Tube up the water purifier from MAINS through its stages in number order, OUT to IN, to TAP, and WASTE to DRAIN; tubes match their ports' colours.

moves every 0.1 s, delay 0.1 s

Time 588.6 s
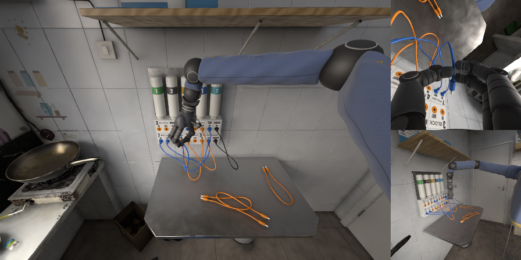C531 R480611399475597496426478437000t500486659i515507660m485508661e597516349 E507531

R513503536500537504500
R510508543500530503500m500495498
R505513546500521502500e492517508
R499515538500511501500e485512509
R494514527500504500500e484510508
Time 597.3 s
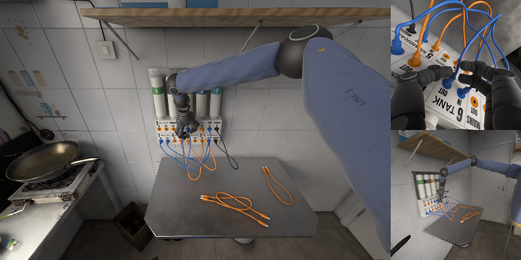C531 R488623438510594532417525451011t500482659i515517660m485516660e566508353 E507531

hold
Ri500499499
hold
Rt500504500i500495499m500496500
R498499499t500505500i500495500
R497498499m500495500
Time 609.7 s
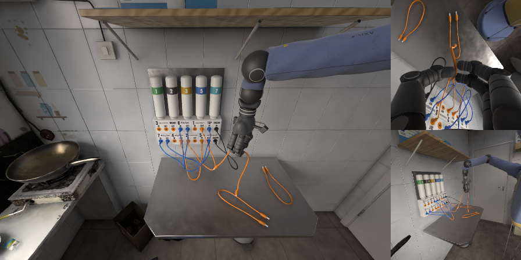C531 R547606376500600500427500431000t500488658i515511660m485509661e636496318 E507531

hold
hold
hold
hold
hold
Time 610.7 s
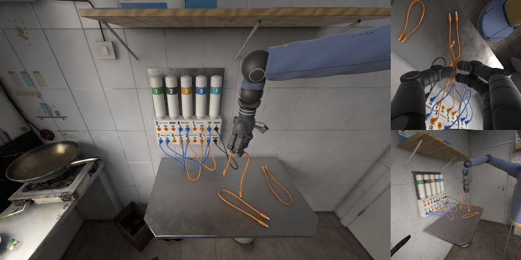C531 R547606376500600500427500431000t500488658i515511660m485509661e636496318 E507531

hold
hold
hold
hold
hold
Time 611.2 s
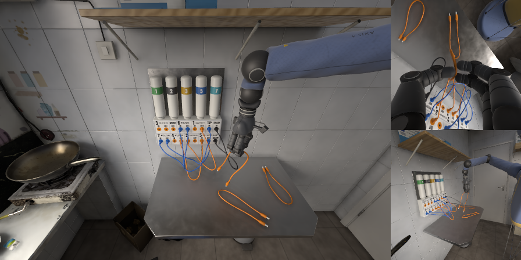C531 R547606376500600500427500431000t500488658i515511660m485509661e636496318 E507531

hold
hold
hold
hold
hold
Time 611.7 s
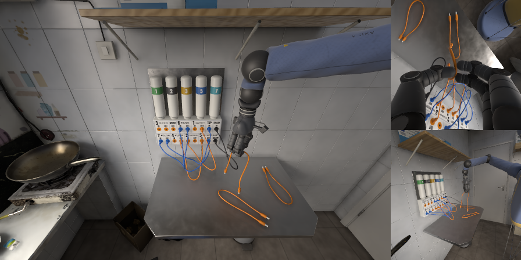C531 R547606376500600500427500431000t500488658i515511660m485509661e636496318 E507531

hold
hold
hold
hold
hold
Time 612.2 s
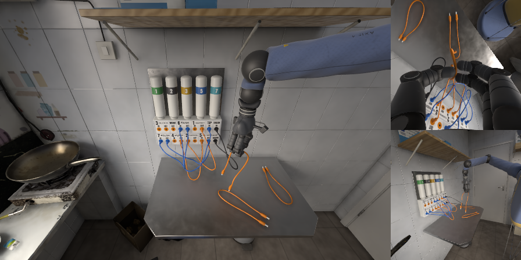C531 R547606376500600500427500431000t500488658i515511660m485509661e636496318 E507531

hold
hold
hold
hold
hold
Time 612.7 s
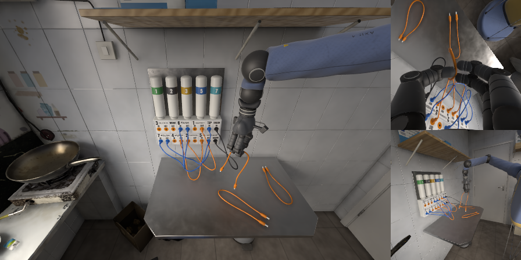C531 R547606376500600500427500431000t500488658i515511660m485509661e636496318 E507531

hold
hold
hold
hold
hold
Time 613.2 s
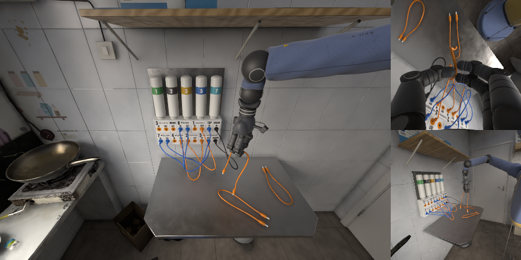C531 R547606376500600500427500431000t500488658i515511660m485509661e636496318 E507531

hold
hold
hold
hold
hold
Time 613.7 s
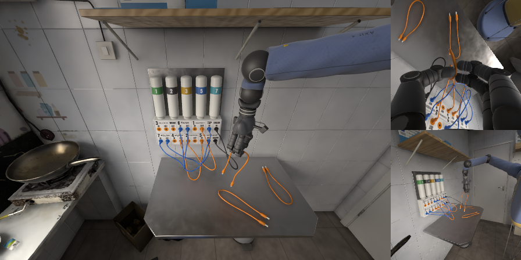C531 R547606376500600500427500431000t500488658i515511660m485509661e636496318 E507531

hold
hold
R488499493500491500500e490486498
R478499488500481500500e482478499
R475498487500471500500e483484502
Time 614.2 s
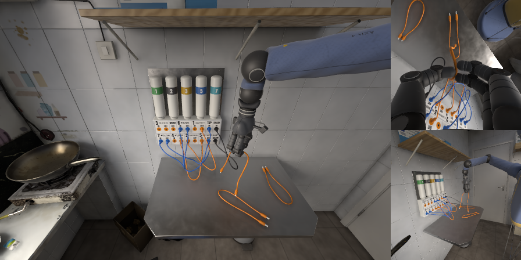C531 R545606375500600500431500428000t500488658i515511660m485509661e634493318 E507531

R479499488500465500500e489492503
R483500490500462500500e491494502
R484499491500461501500e491494502
R484499491499461500500e491493502
R484499491500462500500e490494503
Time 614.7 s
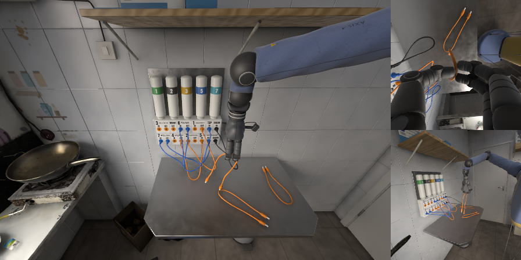C531 R535606370500600500487500401000t500488658i515511660m485509661e626486319 E507531

R483500491500462500500e490495503
R483499491500462501500e492498503
R484499491500461501500e494503505
R484499491500461500500e493502506
R484500492500462500500e490498505
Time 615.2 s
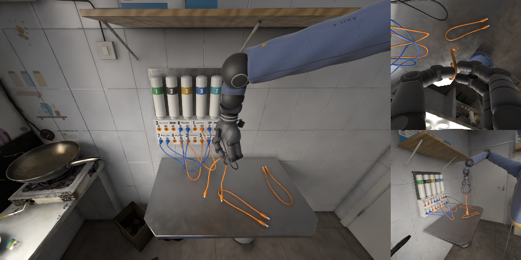C531 R527606366500600500556500417000t500488658i515511660m485509661e620483321 E507531

R483501492500461500500e488496504
R483501492500462500500e488495503
R483502491499462500500e488496504
R484503492499461500500e488496504
R484505493500461501500e488497504
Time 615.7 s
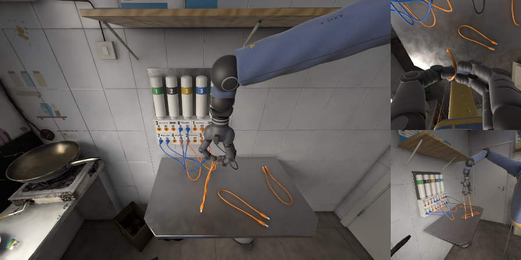C531 R519608362500600500596500474000t500488658i515511660m485509661e613480323 E507531

R485505494500462501500
R486506494500462500500
R485508494500461500500
R485509495500461500500e485499506
R486510496500462500500e485498505
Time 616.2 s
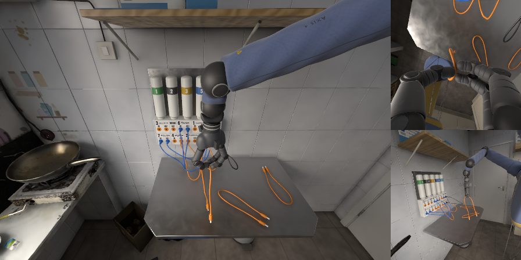C531 R511611359500600500589500545000t500488658i515511660m485509661e605478326 E507531

R487510497500462501500e485500505
R487511497499461501500
R487513497500462500500
R481520497500464500500
R475527497500469500500e470511519
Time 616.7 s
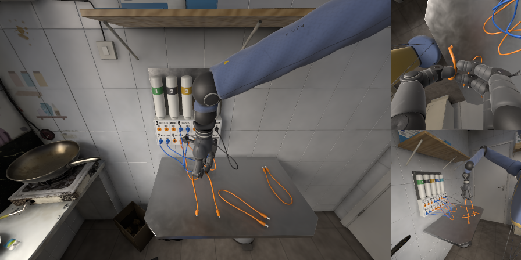C531 R504618358500600500538500592000t500488658i515511660m485509661e596477329 E507531

R467536498500481500500e463519525
R462543497e459529530
R459547496i500497499e458535531
R459547496
R460547496
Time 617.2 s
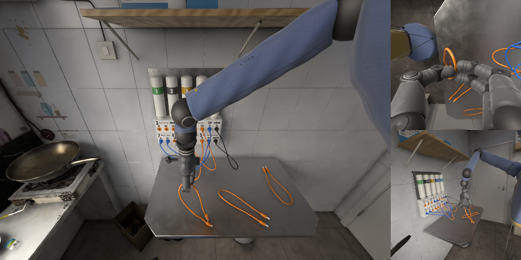C531 R485641356500600499509501600000t500488658i515511660m485509661e570492345 E507531

R462548496
R464551497
R467552497e461544519
R470554497e463544516
R472554497
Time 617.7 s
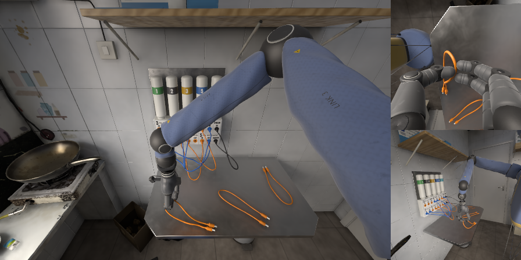C531 R468666355501600499509501600000t500488658i515511660m485509661e552510354 E507531

R475552498
R478547498
R484537499
R489525499
R495512500
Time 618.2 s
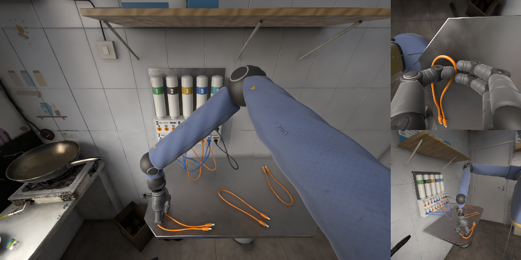C531 R456692354501600499509501600000t500487658i515510660m485509660e536532359 E507531

hold
hold
hold
hold
hold
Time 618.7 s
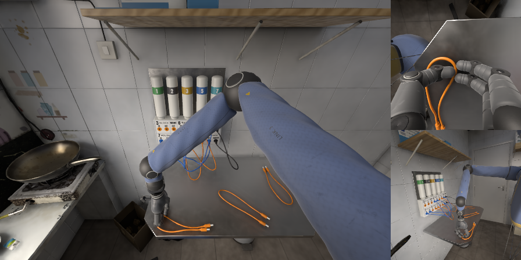C531 R455695354500600500510500600000t500487658i515510660m485509660e535534360 E507531

R500499500
R501499500
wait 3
Rt500502499i500498499m500498499
Rt500498499i500502499m500503499
Rt500494500i500507500m500508500
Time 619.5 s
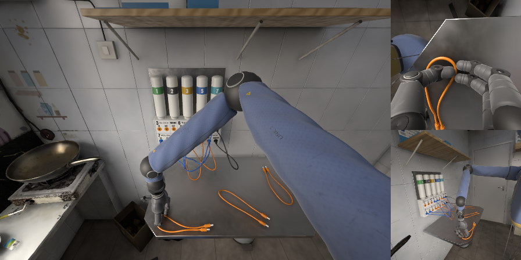C531 R455695354500600500510500600000t500487658i515510660m485509660e535534360 E507531

Rt500493500i500508500m500509500
Rm500507500
hold
hold
hold
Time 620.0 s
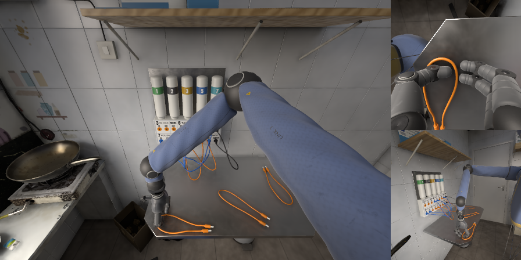C531 R455695354500600500510500600016t500480658i515518660m485519660e535534360 E507531

R500500499
R500501499
R501501499
R503500498
R508500496
R513500494
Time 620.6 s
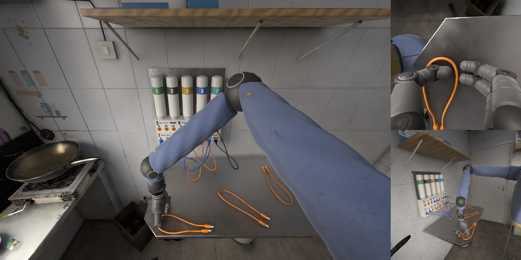C531 R456696354500600500510500600016t500480658i515518660m485519660e535535360 E507531

R517500492
R518499492i500501501
R519499492t500500501
R519500492
R519500492
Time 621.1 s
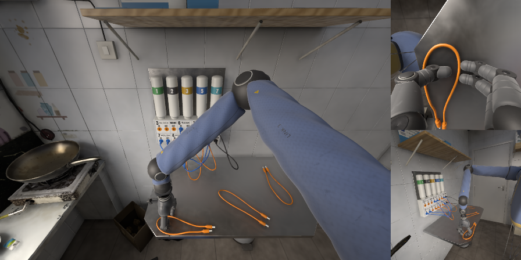C531 R464696351500600500510500600016t500480659i515518660m485519660e542533360 E507531

R519500494
R519500495
R519500498
R518500501t500499500e514496500
R517500505
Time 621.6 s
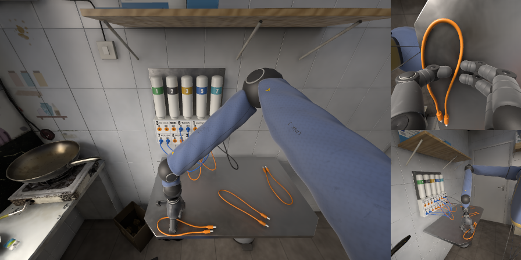C531 R474696349500600500510500600015t500480659i515518660m485519660e550532361 E507531

R515500509
R512499512
R509499512
R505500509
R502500505i500501500
